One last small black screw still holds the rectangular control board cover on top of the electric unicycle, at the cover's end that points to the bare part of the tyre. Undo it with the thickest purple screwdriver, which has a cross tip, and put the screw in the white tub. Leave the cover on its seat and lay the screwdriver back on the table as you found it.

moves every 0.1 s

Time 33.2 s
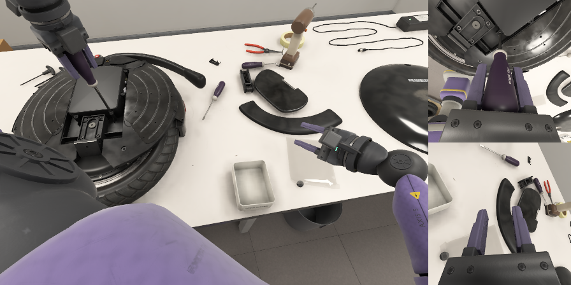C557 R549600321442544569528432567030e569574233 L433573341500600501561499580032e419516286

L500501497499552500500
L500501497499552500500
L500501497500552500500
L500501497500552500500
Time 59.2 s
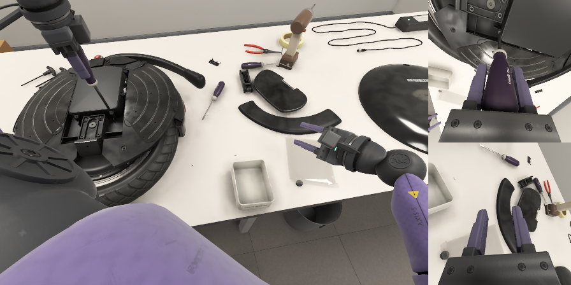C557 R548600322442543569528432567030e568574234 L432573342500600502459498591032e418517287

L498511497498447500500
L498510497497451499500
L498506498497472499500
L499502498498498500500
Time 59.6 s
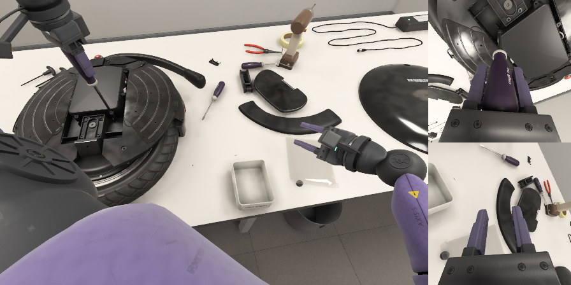C557 R548600322442543569528432567030e568574234 L432573342500600501420500559032e419516287

L499501497498523500500
L499501496499541500500
L500501496500549501500
L501501496500551501500
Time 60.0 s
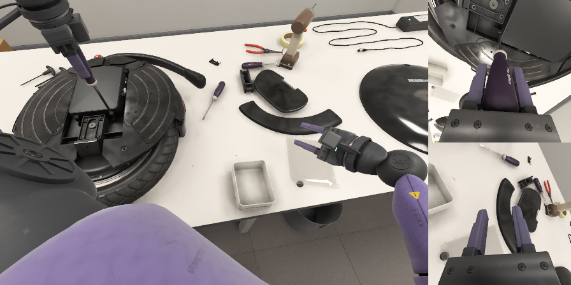C557 R549600321442544569528432567030e568574233 L433573341500600501469499595032e419516286

L500501496499551501500
L500501497499551501500e499511503
L500501497499551500500
L500501497499551500500
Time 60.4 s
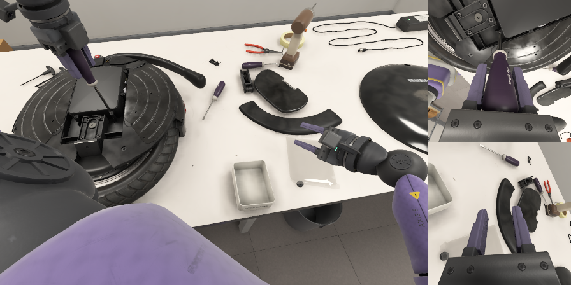C557 R549600321442544569528432567030e569574233 L433573341500600501544499590032e418518286

L500501496499551500500
L500501496499552500500
L500501497499552500500
L500501497499551500500
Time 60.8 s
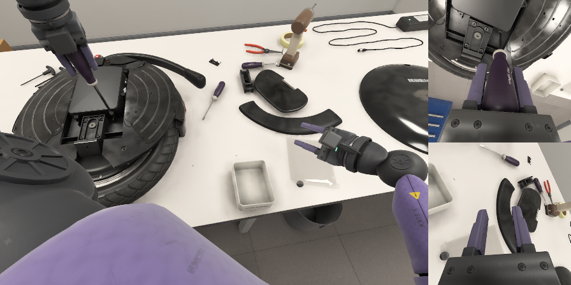C557 R549600321442544569528432567030e569574233 L433573341500600500595500532032e418518286

L500501497500551500500
L500501497500551500500
L500501497499552500500
L500501497499552500500
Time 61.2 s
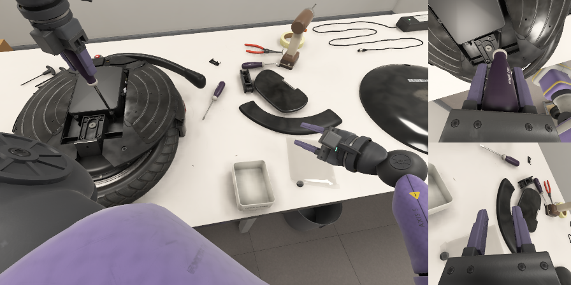C557 R549600321442544569528432567030e569574233 L433573341500600501590501456032e418519286

L501501497499551500500
L501501497499551500500
L501501497499552499500
L500501497499552499500
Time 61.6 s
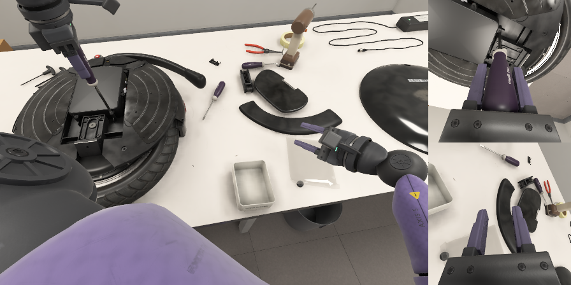C557 R549600321442544569528432567030e569574233 L433573341500600501542501409032e418519286

L500501497499551500500
L501501497498551500500
L501501497498552500500
L500501496499551500500
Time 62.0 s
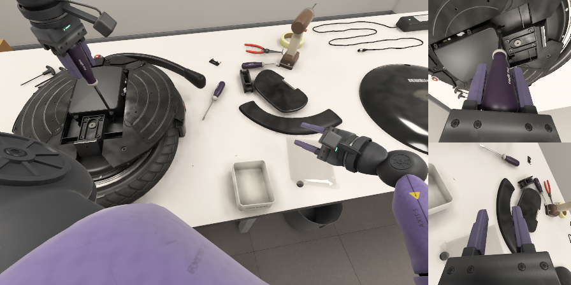C557 R549600321442544569528432567030e569574233 L433573341500600501457501410032e418520286

L500501496499551500500
L500501497498551500500
L500501497498552500500
L500501496499552500500e500509503
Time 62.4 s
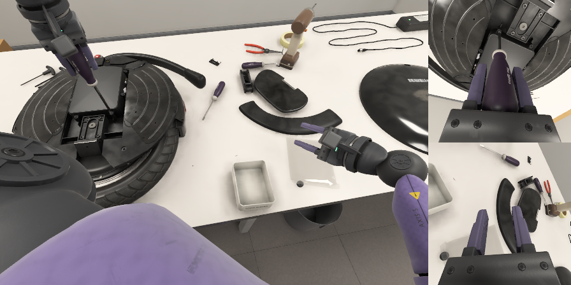C557 R549600321442544569528432567030e569574233 L433573341500600501410501457032e418520286

L500501496499551501500e500509503
L500501497499547501500
L500501497498530500500
hold
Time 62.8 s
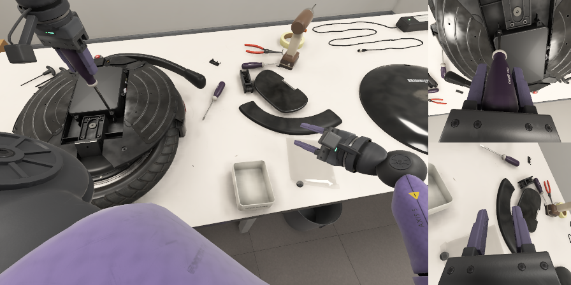C557 R549600321442543569528432567030e568574233 L433573341500600501402500519032e417522286

L500501496499502500500
hold
L500501497
L500502497498499500500
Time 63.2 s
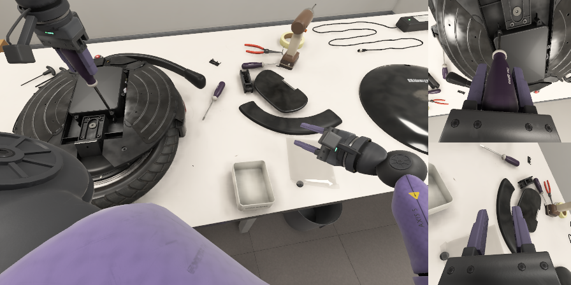C557 R549600321442543569528432567030e568574233 L433573341500600501402500521032e417521286

L500506497499496500500
L500509497499489500500
L500510497498473500500
L500510498498457500500
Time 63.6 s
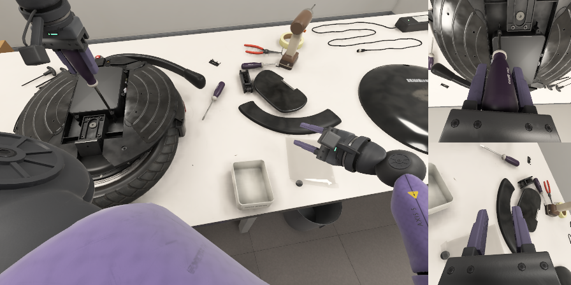C557 R548600322442543569528431567030e568574234 L432573342500600502400500492032e417522287

L499510499498450499500
L499510499498448499500
L499510498498447499500
L498510498498448499500
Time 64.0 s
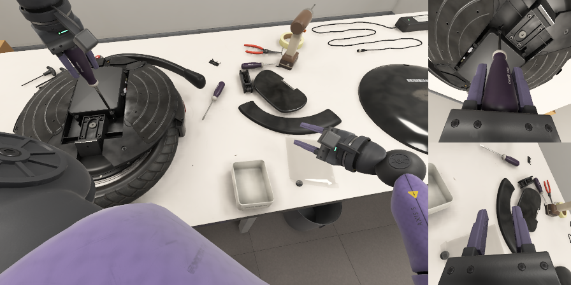C557 R548600322442543569528432567030e568574234 L433573342500600502434501425032e417521287

L498510498498447499500
L499510498498447500500
L499510498498447500500
L498510498498447499500
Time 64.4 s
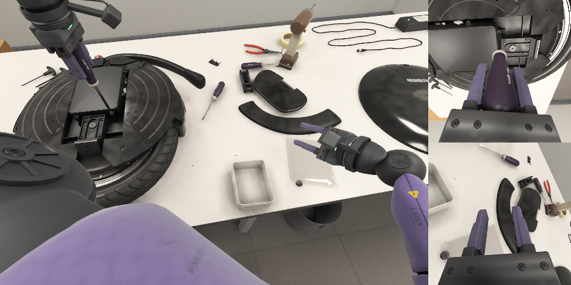C557 R548600322442543569528432567030e568574234 L433573342500600502496502400032e417520287

L498510498498447499500
L499510497498447500500
L499510498498447500500
L499510498498447499500e501507504
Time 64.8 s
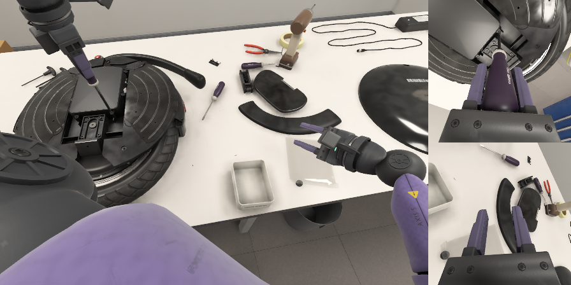C557 R548600322442543569528432567030e568574234 L432573342500600502574501433032e417519287

L498511498498447499500
L499511498498447499500
L499511498498446500500
L499511498498446500500
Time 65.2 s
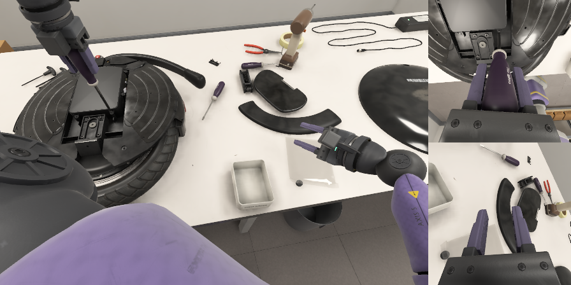C557 R548600322442543569528432567030e568574234 L433573342500600502600500505032e417519287

L498511498498447499500
L498511498498447499500
L498511499498447500500
L498511498498447500500
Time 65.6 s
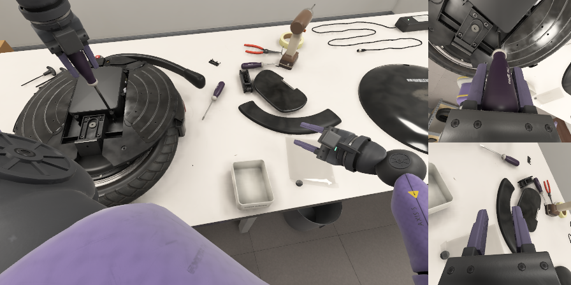C557 R548600322442543569528432567030e568574234 L433573342500600502568498573032e418518287

L498511498498447500500
L498511498498447500500e501507504
L498511498497446500500
L498511498497446500500
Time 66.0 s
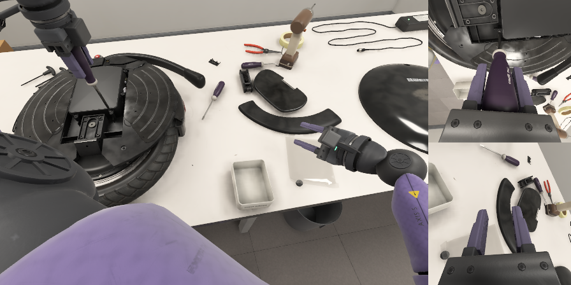C557 R548600322442543569528432567030e568574234 L433572342500600502497498600032e418518287

L498511497498447500500
L498511497498447499500
L498511497498447499500
L498510498497451499500
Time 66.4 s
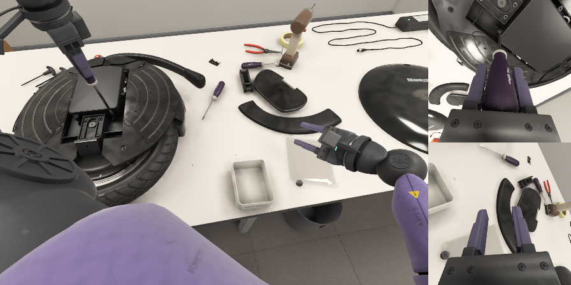C557 R548600322442543569528432567030e568574234 L432572342500600502428498570032e418516287

L498506498497472499500
L499502497498498500500
L499501497498523500500
L499501496499541500500
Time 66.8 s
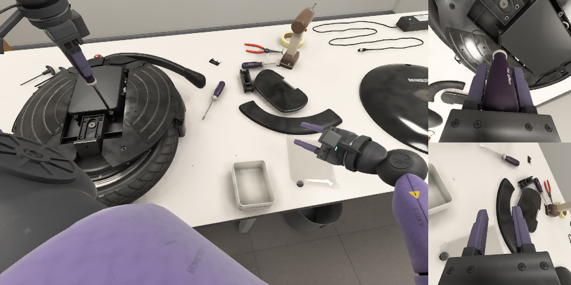C557 R548600321442544569528432567030e568574233 L433572341501600500436500577032e419516286

L500501496500548501500
L500501496500550501500
L500501497499551501500
L500501497499551501500
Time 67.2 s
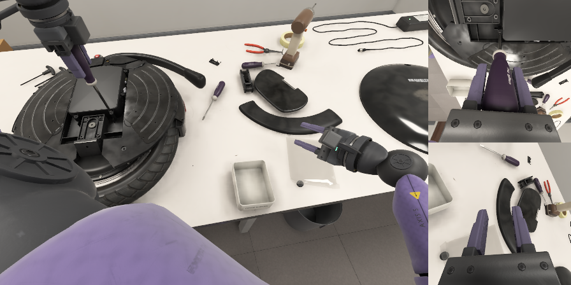C557 R549600321442544569528432567030e569574233 L433572341500600501507499600032e418517286

L500501497499551501500
L500501496499551500500
L500501496499551500500
L500501497499551500500
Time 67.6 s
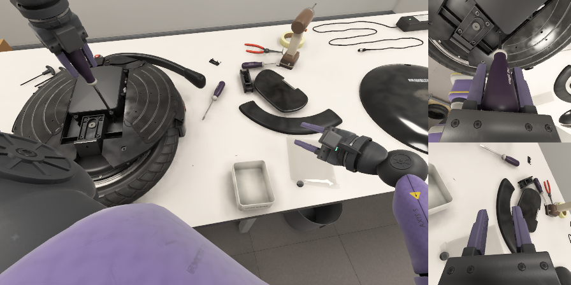C557 R548600321442544569528432567030e569574233 L433572341500600501575499567032e418517286

L500501497499551500500
L500501497499551500500
L500501497500551500500e499510503
L500501497500547500500
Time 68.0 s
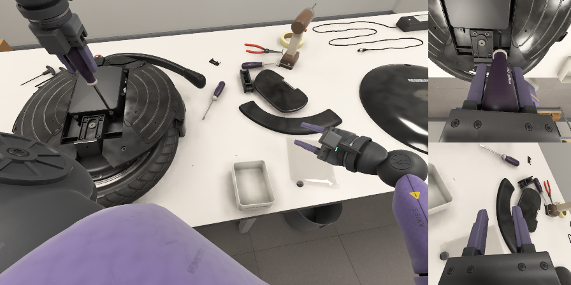C557 R549600321442543569528432567030e569574233 L433572341500600501600500497032e418519286

L500501497499529500500
L500501497499510500500
hold
hold
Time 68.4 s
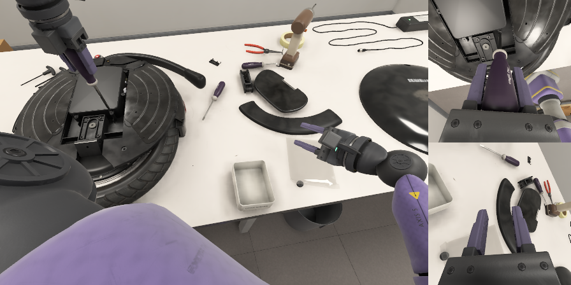C557 R549600321442543569528432567030e568574233 L433572341500600501598500480032e418520286

L501501499499504500500
L501501500499511500500
L501501500500526500500
L501501499501542499500
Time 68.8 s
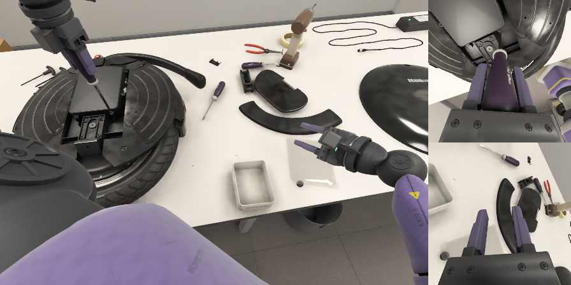C557 R549600321442543569528432567030e568574233 L433572341499600500592500460032e418521287

L501501499500549499500
L501501499500550499500
L501501498500550499500
L501501498500551499500
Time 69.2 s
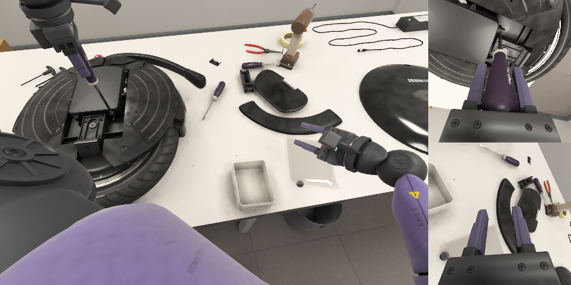C557 R549600321442543569528432567030e569574233 L433572342499600500530500405032e418521287

L501501498500551499500
L501501498500550499500
L501501497500550499500
L500501497500550499500
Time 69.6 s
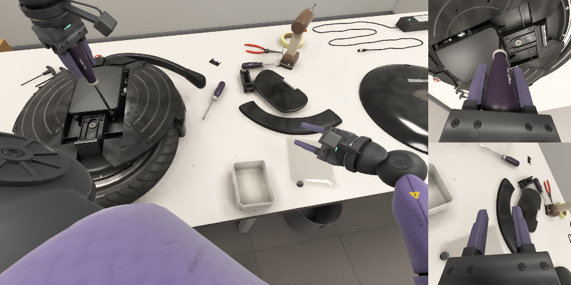C557 R549600321442543569528432567030e569574233 L433572342500600501456501410032e418521287

L500501498499551500500
L501501498499551500500
L500501497499550500500
L500501497500551500500
